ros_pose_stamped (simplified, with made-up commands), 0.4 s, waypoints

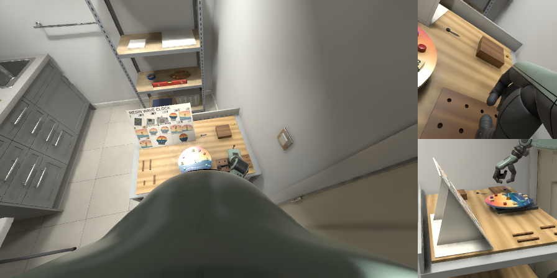R 472 -158 78, 1 0 -100, 99 -12 1, 9, tips 22 36 129, 24 76 131, 8 53 89, -13 48 79. Base. Camera 99 -2 968, 53 -2 -85, -4 -100 0
pose: {position: {x: 0.4720, y: -0.1582, z: 0.0778}, orientation: {x: 0.750, y: 0.662, z: 0.003, w: 0.002}}
gripper: {position: 0.0088}
thumb: {thumb_x: 0.0221, thumb_y: 0.0364, thumb_z: 0.1289}
index: {index_x: 0.0236, index_y: 0.0761, index_z: 0.1305}
middle: {middle_x: 0.0082, middle_y: 0.0527, middle_z: 0.0893}
ring: {ring_x: -0.0133, ring_y: 0.0482, ring_z: 0.0795}
base: {forward: 0.0000, left: 0.0000, turn_left: 0.000}

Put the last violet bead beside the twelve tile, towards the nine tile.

pose: {position: {x: 0.4618, y: -0.2204, z: 0.0610}, orientation: {x: 0.678, y: 0.735, z: 0.000, w: 0.003}}
gripper: {position: 0.0090}
thumb: {thumb_x: 0.0221, thumb_y: 0.0365, thumb_z: 0.1290}
index: {index_x: 0.0232, index_y: 0.0755, index_z: 0.1304}
middle: {middle_x: 0.0082, middle_y: 0.0526, middle_z: 0.0897}
ring: {ring_x: -0.0132, ring_y: 0.0482, ring_z: 0.0796}
base: {forward: -0.0001, left: 0.0000, turn_left: 0.000}
